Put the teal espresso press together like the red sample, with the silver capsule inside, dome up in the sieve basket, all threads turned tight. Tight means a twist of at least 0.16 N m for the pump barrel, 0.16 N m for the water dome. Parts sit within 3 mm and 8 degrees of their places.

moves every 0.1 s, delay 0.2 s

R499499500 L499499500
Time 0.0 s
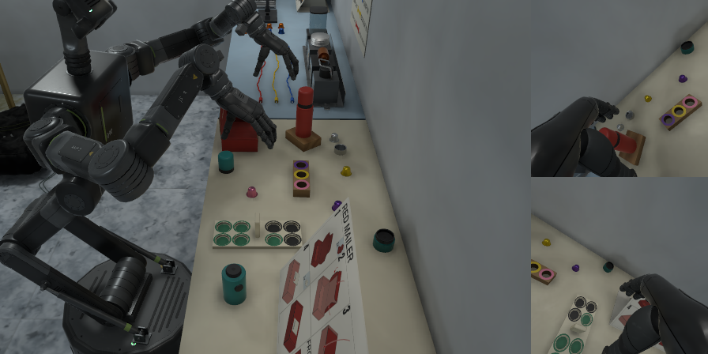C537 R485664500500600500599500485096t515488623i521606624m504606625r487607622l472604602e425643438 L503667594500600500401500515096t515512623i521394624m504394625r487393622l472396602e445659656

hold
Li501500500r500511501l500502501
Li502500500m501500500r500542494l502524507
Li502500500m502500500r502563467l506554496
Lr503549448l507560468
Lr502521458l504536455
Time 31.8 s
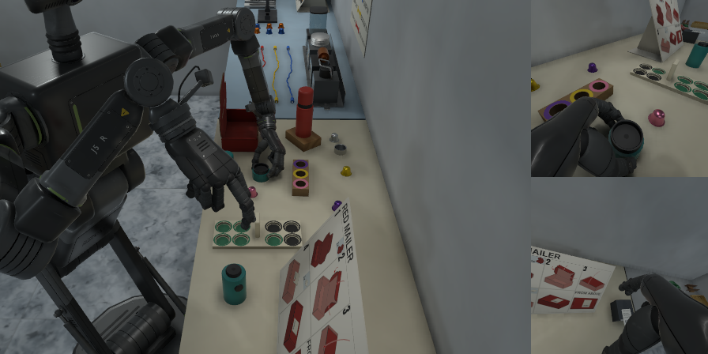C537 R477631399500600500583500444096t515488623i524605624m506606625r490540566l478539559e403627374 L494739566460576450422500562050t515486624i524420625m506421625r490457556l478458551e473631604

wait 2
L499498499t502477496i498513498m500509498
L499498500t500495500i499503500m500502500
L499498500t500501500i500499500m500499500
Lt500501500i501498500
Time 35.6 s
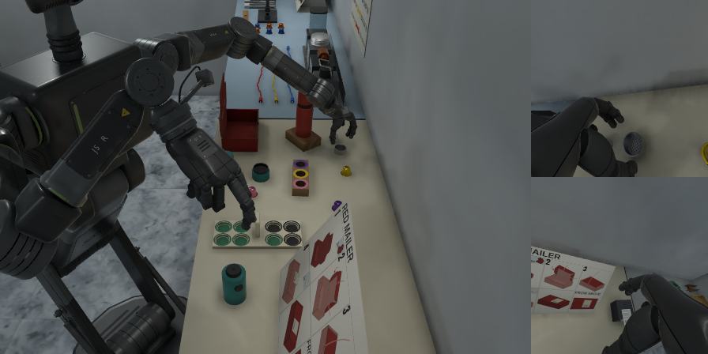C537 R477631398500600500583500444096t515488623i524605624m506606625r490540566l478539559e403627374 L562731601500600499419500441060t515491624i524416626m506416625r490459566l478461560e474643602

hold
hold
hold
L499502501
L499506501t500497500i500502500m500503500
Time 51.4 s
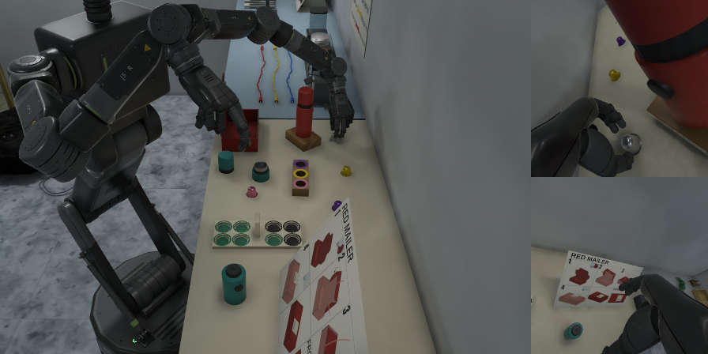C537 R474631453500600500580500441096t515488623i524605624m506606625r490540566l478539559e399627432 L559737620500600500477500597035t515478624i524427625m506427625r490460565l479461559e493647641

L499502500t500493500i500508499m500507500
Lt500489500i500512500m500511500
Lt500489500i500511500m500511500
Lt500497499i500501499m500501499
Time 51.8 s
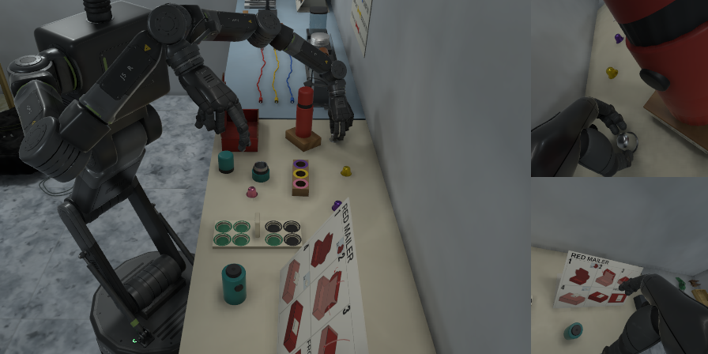C537 R474631453500600500580500441096t515488623i524605624m506606625r490540566l478539559e399627432 L559739620500600500477500597023t515472624i524435625m506434625r490460566l479461560e493649640

Lt501493497i499501498m500500498r500500497l500500498
Lt501492497l501500497
L499492499t501492498i499504499m500503499r500500497e501492501
L499479499i499505499r500500497l501499497
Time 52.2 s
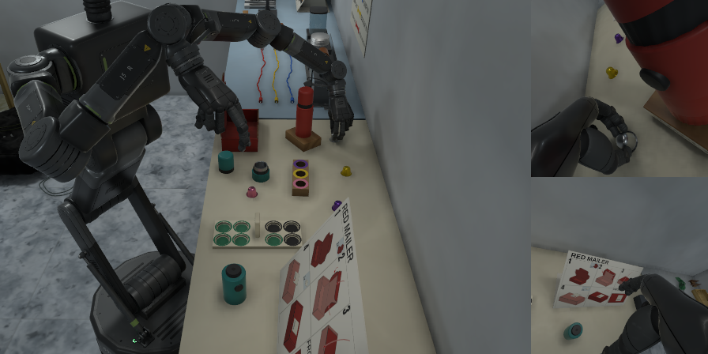C537 R474631453500600500580500441096t515488623i524605624m506606625r490540566l478539559e399627432 L559739620500600500477500597020t515470624i524435625m506435624r490460564l479461558e493649640

L504465493500502500500r500500497
L511457484500506500500r500500497l500500498
L515455473500510500500r500500497l500500498
L513456465500513500500
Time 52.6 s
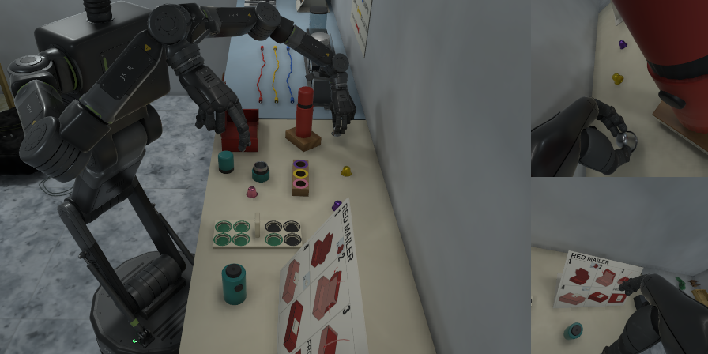C537 R474631453500600500580500441096t515488623i524605624m506606625r490540566l478539559e399627432 L562727617500600500480500598019t515470624i524435625m506435624r490460560l479460555e493642642

L499464461500512501500r500499498l500499498
L481475457500511501500
L466485458500509500500
L457492459500508499500r500499499l500499499
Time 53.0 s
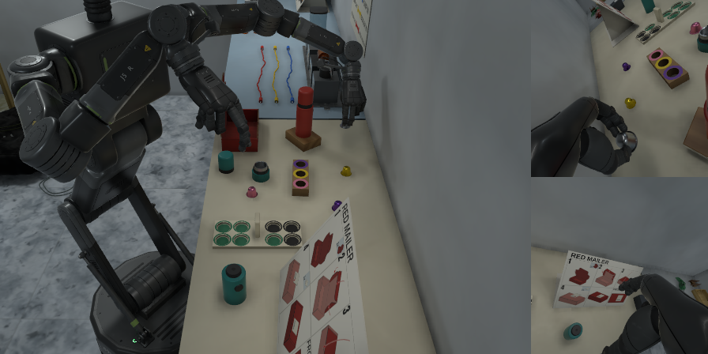C537 R474631453499600500580501441096t515488623i524605624m506606625r490540566l478539559e399627432 L562713602499600500497500600019t515470624i524435625m506435624r490459558l479459552e495636640

L454496461500507500500
L454498462499507500500
L454498462499506500500r499499499
L453499462499506501500
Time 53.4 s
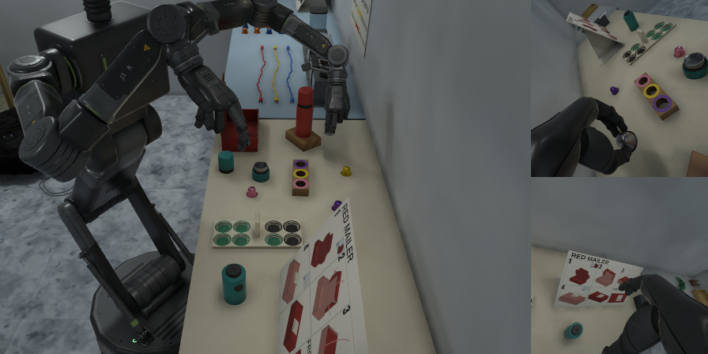C537 R474631453500600500580500441096t515488623i524605624m506606625r490540566l478539559e399627432 L545711585500600501508499600019t515470624i524435625m506435624r490458557l478458551e490633647

L453498462500506501500
L453498463500507500500
L453498463499507500500e505498495
L452500464499507500500e507498492
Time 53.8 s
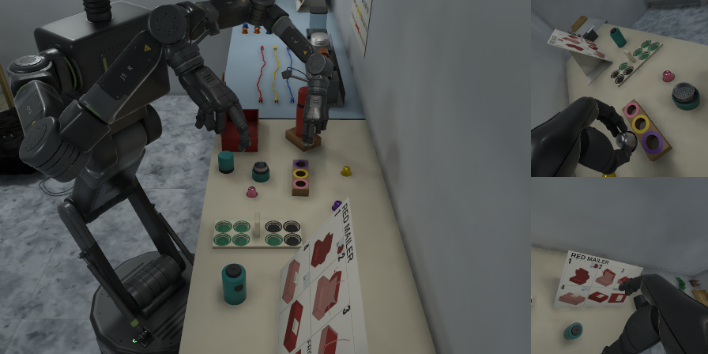C537 R474631453500600500580500441096t515488623i524605624m506606625r490540566l478539559e399627432 L526711570500600501517499599019t515470624i524435625m506435624r490458556l478458551e489633649

L451502469500507500500
L448507480500506500500
L451513497500504501500
L457519517
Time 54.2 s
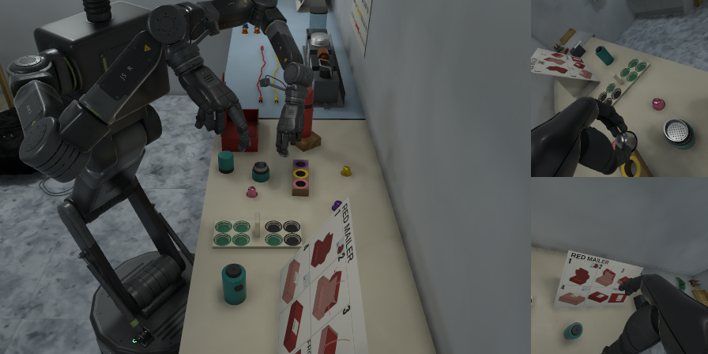C537 R474631453500600500580500441096t515488623i524605624m506606625r490540566l478539559e399627432 L506712557500600501527499596019t515470624i524435625m506435624r490458556l478458551e491633646

L470522525
L483523518499500500500
L493518508
L498509501
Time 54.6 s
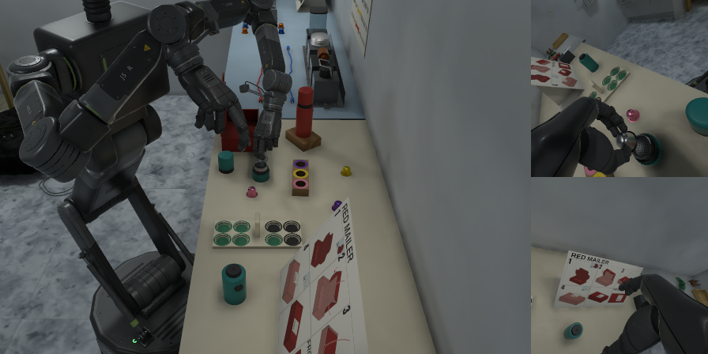C537 R473630454500600500580500441096t515488623i524605624m506606625r490540566l478539559e399627433 L493721564500600500528500596019t515470624i524435625m506435624r490458556l478458551e487634651

hold
L499499499
hold
hold
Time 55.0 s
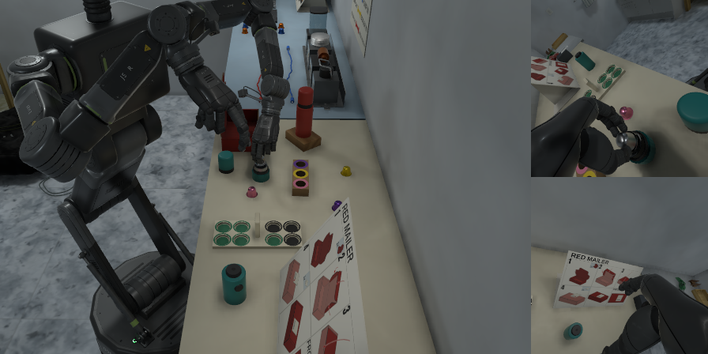C537 R474631453500600500580500441096t515488623i524605624m506606625r490540566l478539559e399627432 L492724565500600500528500596019t515470624i524435625m506435624r490458556l478458551e487635651

L499500501
L499502501500500499500t500493498r500499499
L499504500
L499504500
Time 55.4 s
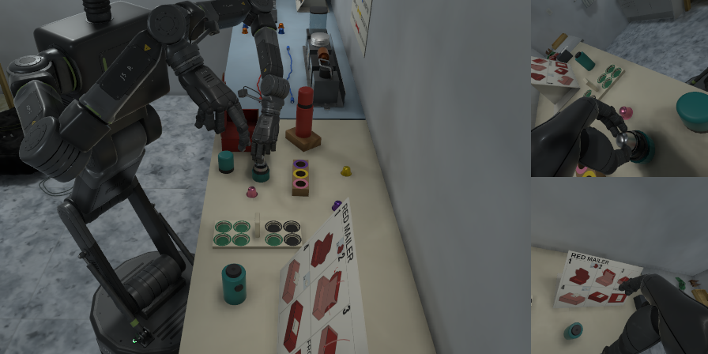C537 R474631453500600500580500441096t515488623i524605624m506606625r490540566l478539559e399627433 L492725565500600500528500596019t515470624i524435625m506435624r490458556l478458551e487635651

L499504500
L499504500
L499505499
L498505500
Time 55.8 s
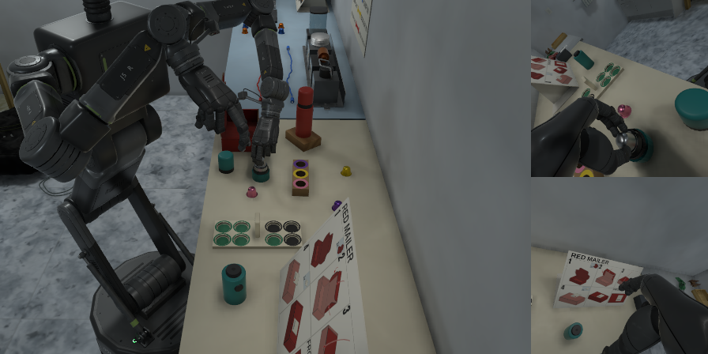C537 R474631453500600500580500441096t515488623i524605624m506606625r490540566l478539559e399627433 L493727565500600500528500596019t515470624i524435625m506435625r490457556l478458551e488635650

L499498500
hold
hold
hold
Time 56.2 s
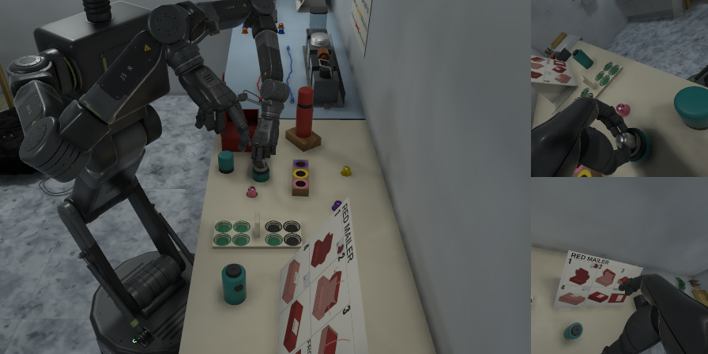C537 R474631453500600500580500441096t515488623i524605624m506606625r490540566l478539559e399627433 L493727565500600500528500596019t515470624i524435625m506435625r490457556l478458551e488635650

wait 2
L498499500
L498498500
L498498500500501500500
L499499500501508500500
L499501500501515500500
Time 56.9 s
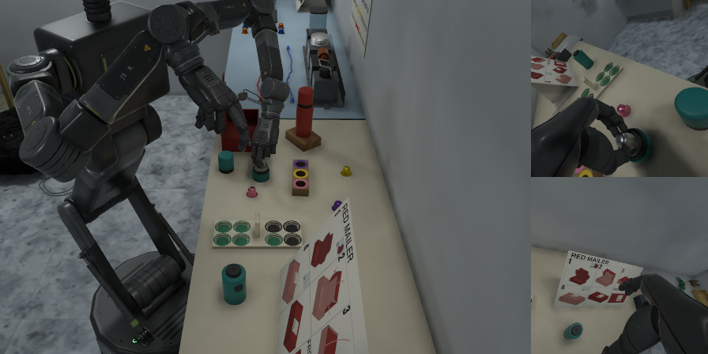C537 R474631453500600500580500441096t515488623i524605624m506606625r490540566l478539559e399627433 L492727565500600500528500596019t514470624i524435625m506435625r490457556l478458551e488635650

L499501499500518500500
L499501499500519500500
L499501499500519500500
L499501499500518500500
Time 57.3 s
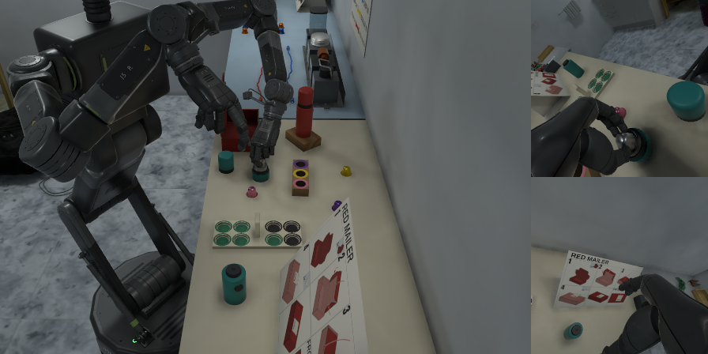C537 R474631453500600500580500441096t515488623i524605624m506606625r490540566l478539559e399627433 L492727565500600500547500588019t515470624i524435625m506435625r490457556l478458551e491637646

L499501500500512500500
hold
hold
hold
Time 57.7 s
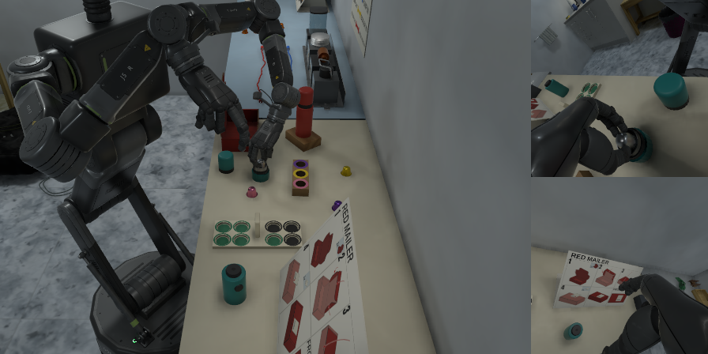C537 R474631453500600500580500441096t515488623i524605624m506606625r490540566l478539559e399627433 L493728565500600500565500576019t515470624i524435625m506435625r490457556l478458551e493638643

L498499500500500500500t501497500i500502500m500502500
Lt499500500i500501500m500501500
Lt500501500i500499500m500499500
Lt500501500i500498500m500498500
Lt500502500i500497500m500497500
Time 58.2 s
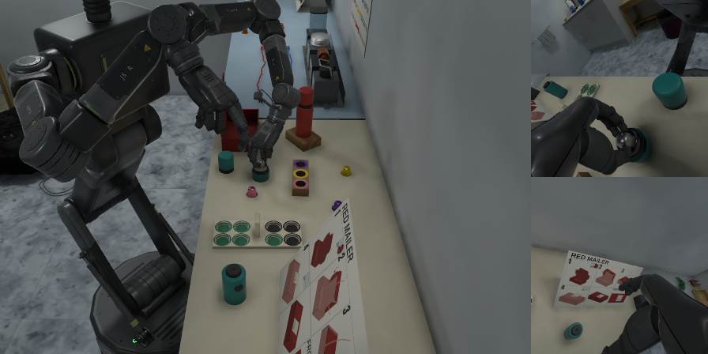C537 R474631453500600500580500441096t515488623i524605624m506606625r490540566l478539559e399627433 L492728565500600500565500576021t514471624i524435625m506435625r490457556l478458551e493638643

Li500497500m500497500
Lt500503500r500502502l500501502
Lt501503500r500501504l501503503
Li500499500m500499500r500503505l501502505
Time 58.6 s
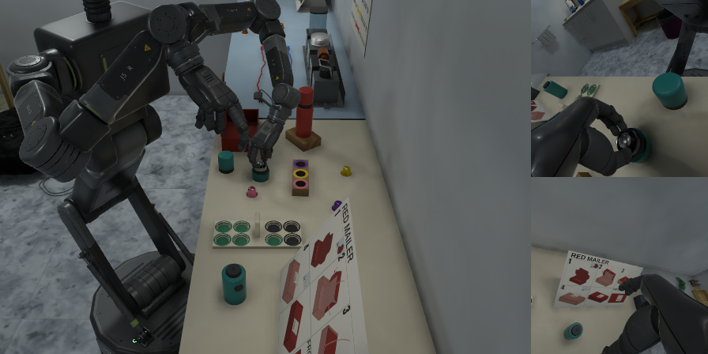C537 R474631453500600500580500441096t515488623i524605624m506606625r490540566l478539559e399627433 L492728565500600500565500576026t514473624i524432625m506431625r490457556l478458551e493638643

Lr500501506l500501503
L499492498t500506500i500495500m500495500l500500502
L499481495t500511500i500489500m500489500r500499503l500500502
L497477482500499500500t500515500i500485500m500485500r500500502
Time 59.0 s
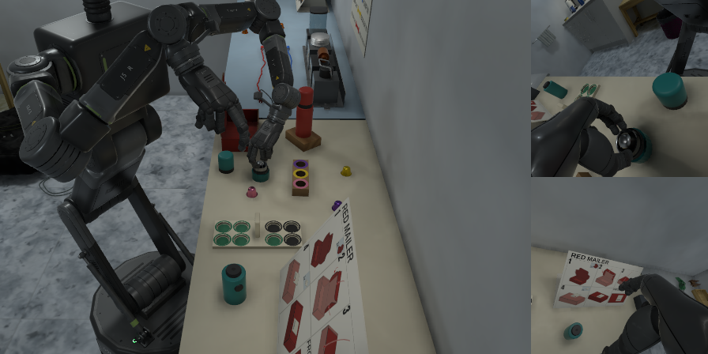C537 R474631453500600500580500441096t515488623i524605624m506606625r490540566l478539559e399627433 L492728565500600500565500576030t515476624i524430625m506430625r490460563l478461556e493638643

L494483462500498500500t500517500i500483500m500483500r500500502l501500502
L491490447500497500500m500489500l501500502e523502464
L492492442500496500500e525500455
L492492442500496500500e522502453
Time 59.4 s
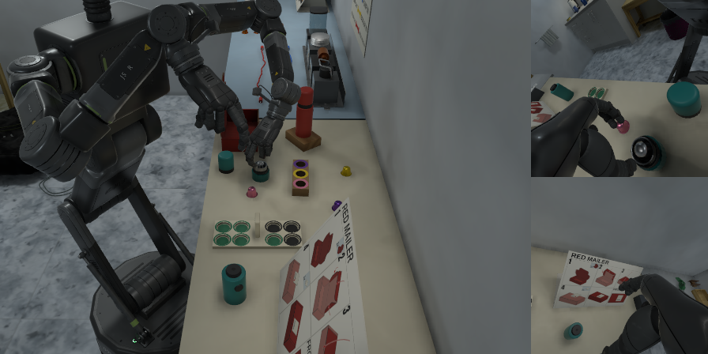C537 R474631454500600500580500441096t515488623i524605624m506606625r490540566l478539559e399627432 L491721554500600500563500577067t515494624i524412626m507412625r490460565l479461558e498637636

L492492444500497500500e519501451
L491493444499497500500e516500450
L491492444499497499500e512501450
L491492443499497499500e509500448
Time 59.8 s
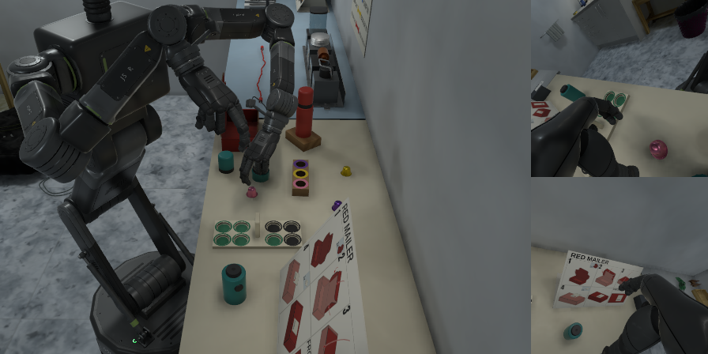C537 R474631453500600500580500441096t515488623i524605624m506606625r490540566l478539559e399627432 L488718530499600501559500580074t515498624i524409625m507409625r490460566l479461559e506637615

L491492443500496500500
L492493443500496500500
L492492444499497499500
L492492444499497499500
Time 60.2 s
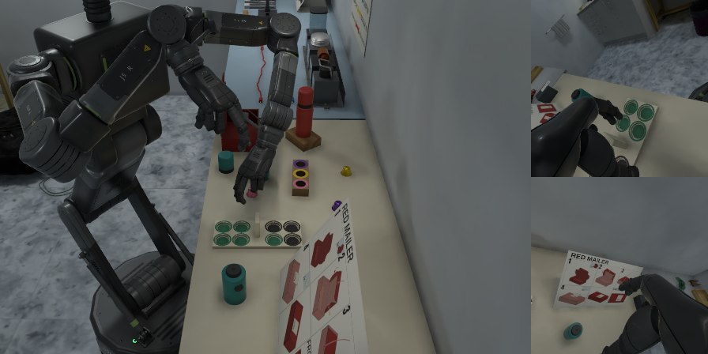C537 R474631453500600500580500441096t515488623i524605624m506606625r490540566l478539559e399627433 L485716507499600501555500583074t515498624i524409625m507409625r490460566l479461559e509637593

L492492445499497500500
L492492443499497500500
L492493443500496500500
L492492443499496499500
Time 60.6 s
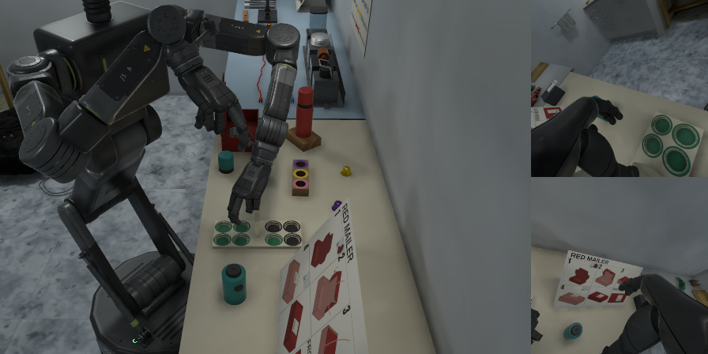C537 R474631453500600500580500441096t515488623i524605624m506606625r490540566l478539559e399627432 L482713483499600500552500586074t515498624i524409625m507409625r490460566l479461559e505638571

L492492444499497499500
L492492445499497499500
L493494447499497499500
L494501458499497499500e467516461
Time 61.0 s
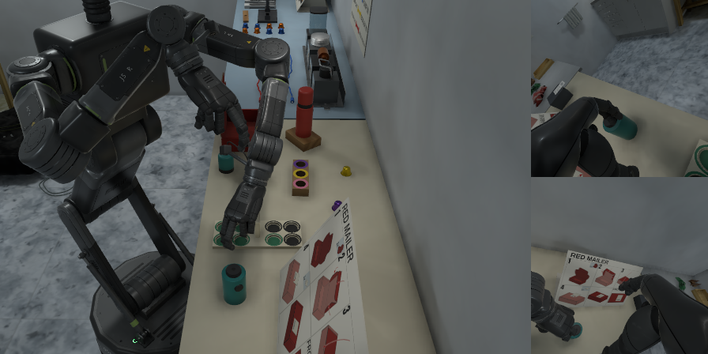C537 R473631453500600500580500441096t515488623i524605624m506606625r490540566l478539559e399627432 L479710458499600501548500588074t515498624i524409625m507409625r490460566l479461559e495640550

L497512477e475521476
L500515493
L501508501
hold
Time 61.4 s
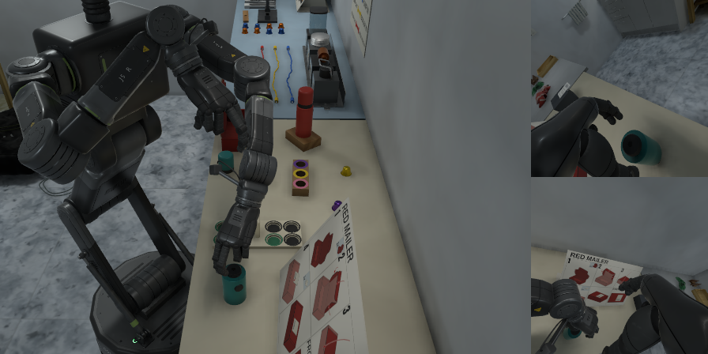C537 R473631452500600500580500441096t515488623i524605624m506606625r490540566l478539559e399627432 L477713443500600501545500589074t515498624i524409625m507409625r490460566l479461559e485647539

L500499502500500500500
L500499501
hold
hold
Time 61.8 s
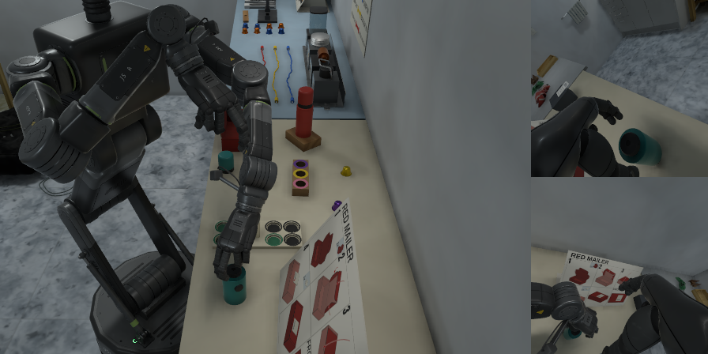C537 R474631453500600500580500441096t515488623i524605624m506606625r490540566l478539559e399627432 L477714443500600500545500589074t515498624i524409625m507409625r490460566l479461559e484647539

hold
hold
L500499503
L501499503
hold
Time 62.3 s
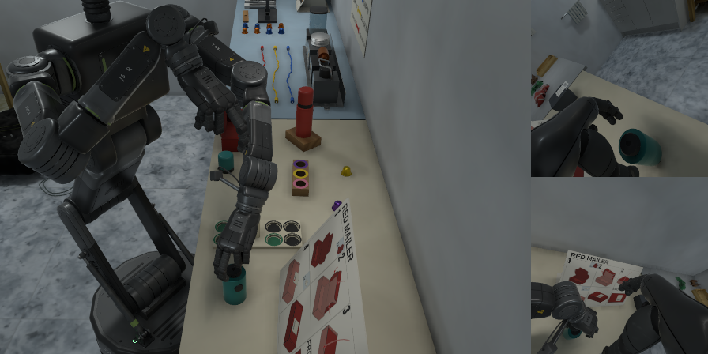C537 R473631453500600500580500441096t515488623i524605624m506606625r490540566l478539559e399627432 L477714443500600500545500589074t515498624i524409625m507409625r490460566l479461559e485647539

hold
hold
L499503502
L499508501t500496500i500503500m500503500
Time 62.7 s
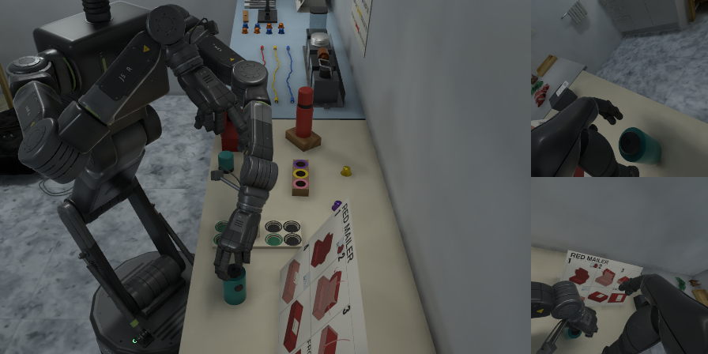C537 R473631453500600500580500441096t515488623i524605624m506606625r490540566l478539559e399627432 L477714444500600500545500589074t515498624i524409625m507409625r490460566l479461559e485647539

L499513501t500494500i500502500m500502500
L500514501t501482500i499508501m500508500r500500498l500500498
L500514502t500497500i500501500m500501500r500501500l500500501
L499511502499500500500t500499500i500501500m500502500r500500501l500500501
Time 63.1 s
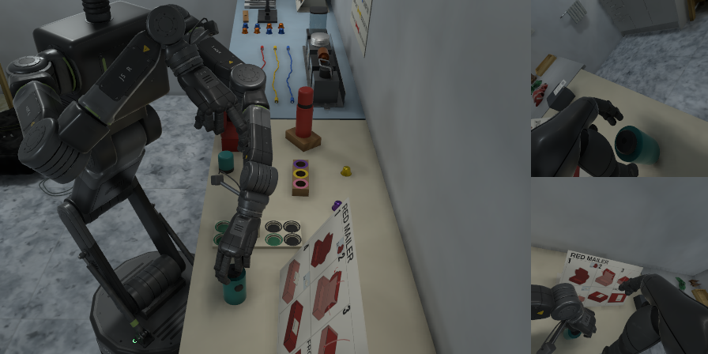C537 R473631453500600500580500441096t515488623i524605624m506606625r490540566l478539559e399627432 L477719443500600500545500590062t515490624i524412626m507413625r490460565l479461559e483650538

L499506501t500502500i500505499m500505500r500500501
L500503501t500501500i500511500m500511500
Lt500499500i500499500m500501500
L500499502t501485499i500502500m500504499r500500499l500500499
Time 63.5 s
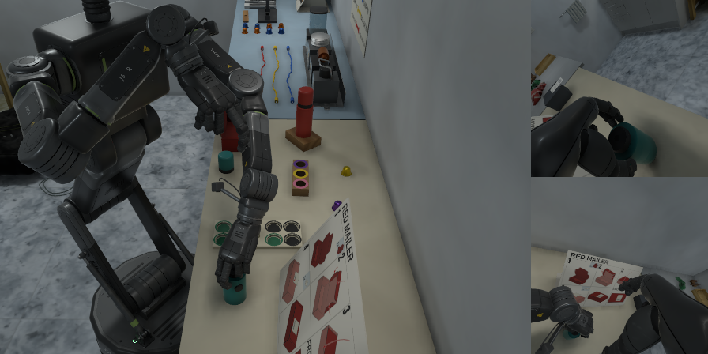C537 R473631453500600500580500441096t515488623i524605624m506606625r490540566l478539559e399627432 L477723443500600500545500589055t515489624i523419625m507419625r490460566l478461560e481653538

Lt502468494i499510499m499510497r500500497l501500497
Lt504456486i498520497m499520494
Lt503459487i498520497m499522494r500500497l501499497
L499492501t503458485i498524495m500525492r500500497
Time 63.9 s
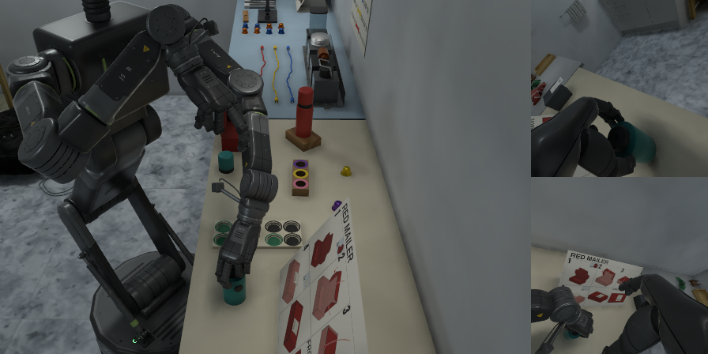C537 R473631453500600500580500441096t515488623i524605624m506606625r490540566l478539559e399627432 L477723444500600500545500589050t516483624i523418626m506418625r490460564l479461557e481653538

L499480501r500500497l501500498
L500471502t503460486i499522496m500523493r500500497l500500498
L500469502t502464489i499519497m499521495l500500498
L500477502t502468491i499516498m499517496r500499497l500500498
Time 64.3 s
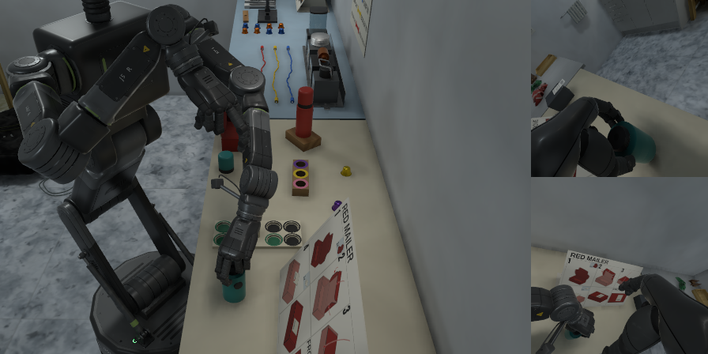C537 R473631453500600500580500441096t515488623i524605624m506606625r490540566l478539559e399627432 L477717443500600499545500590049t516483624i524419625m506419625r490460560l479460555e484649539

L499488502t501473493i498513498m500515497l500499498
Lt501476495i499512499m500513498
L500498501t501478495i499511499m500514497r500499499l500499499
L500498501l500499499
